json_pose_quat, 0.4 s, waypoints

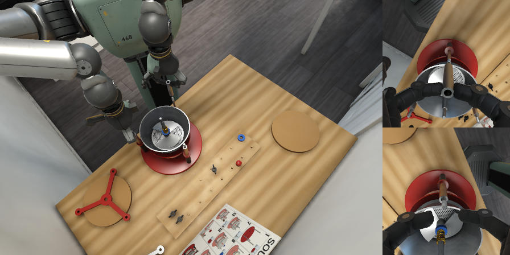R 382 -156 218, -5 -1 -100, -100 -1 5, 29, tips 0 -24 129, 23 99 133, 0 22 131, -23 100 132. L 312 15 280, -3 -2 -100, 61 79 -4, 9, tips 0 16 129, 23 -78 145, 0 -10 130, -23 -78 145. Base. Camera 766 -39 873, -42 10 -90, 37 93 -7
{"right": {"position": [0.382, -0.156, 0.218], "rotation": [0.021, 0.711, -0.703, -0.013], "gripper": 0.029, "thumb": [0.000, -0.024, 0.129], "index": [0.023, 0.099, 0.133], "middle": [0.000, 0.022, 0.131], "ring": [-0.023, 0.100, 0.132]}, "left": {"position": [0.312, 0.015, 0.280], "rotation": [0.010, -0.324, -0.946, 0.016], "gripper": 0.009, "thumb": [0.000, 0.016, 0.129], "index": [0.023, -0.078, 0.145], "middle": [0.000, -0.010, 0.130], "ring": [-0.023, -0.078, 0.145]}, "base": [0.000, 0.000, 0.000]}

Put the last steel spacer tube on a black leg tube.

{"right": {"position": [0.383, -0.156, 0.218], "index": [0.023, 0.103, 0.128], "ring": [-0.023, 0.104, 0.128]}, "left": {"position": [0.313, 0.014, 0.269], "rotation": [0.009, -0.324, -0.946, 0.016], "gripper": 0.000, "thumb": [0.000, 0.011, 0.126], "index": [0.023, -0.079, 0.145], "middle": [0.000, -0.002, 0.126], "ring": [-0.023, -0.078, 0.146]}}
